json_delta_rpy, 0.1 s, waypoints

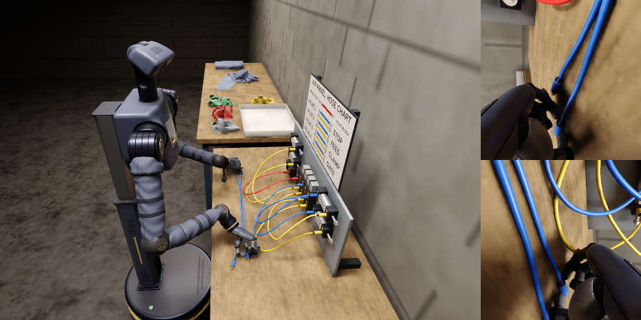R 424 -305 1, 2 -68 -73, 100 2 1, 10, tips 17 29 106, 18 64 107, 7 43 74, -10 40 66, -21 39 60. L 396 351 1, -9 67 -73, -99 -14 -1, 10, tips 17 -29 106, 18 -65 108, 6 -43 74, -10 -40 66, -22 -39 59. Base. Camera 320 -1067 989, 7 84 -54, 100 -7 1

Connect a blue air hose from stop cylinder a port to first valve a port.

{"right": {"position": {"x": -0.2, "y": -0.1, "z": -2.1}, "rotation": {"roll": 0.3, "pitch": 0.0, "yaw": 0.2}, "grip": 0.04, "thumb": {"thumb_x": 1.1, "thumb_y": 2.8, "thumb_z": 0.9}, "index": {"index_x": 1.0, "index_y": -5.0, "index_z": 0.0}, "middle": {"middle_x": 0.0, "middle_y": 0.2, "middle_z": 0.0}, "ring": {"ring_x": -0.1, "ring_y": 0.0, "ring_z": 0.2}, "little": {"little_x": 0.2, "little_y": 0.0, "little_z": 0.0}}, "left": {"position": {"x": 0.1, "y": 0.0, "z": -1.5}, "rotation": {"roll": -0.2, "pitch": 0.4, "yaw": -0.1}, "grip": 0.04, "thumb": {"thumb_x": 0.2, "thumb_y": -3.5, "thumb_z": -0.4}, "index": {"index_x": 0.1, "index_y": 3.7, "index_z": 0.7}, "middle": {"middle_x": -0.3, "middle_y": -0.1, "middle_z": -1.6}, "ring": {"ring_x": -0.1, "ring_y": -0.2, "ring_z": 0.1}, "little": {"little_x": 0.7, "little_y": 0.0, "little_z": -0.8}}}
